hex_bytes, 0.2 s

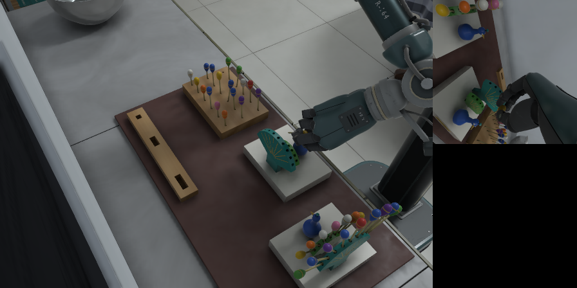R 166 567 468, -39 73 56, -78 7 -63, 3, tips 15 38 123, 24 56 125, 6 56 124, -10 42 56, -22 42 51. Base. Camera 1585, 0 79 62, 100 0 0

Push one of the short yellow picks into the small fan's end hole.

93A83B77781A7007C3FFF800800800800800800800800800800800800800800800800800800
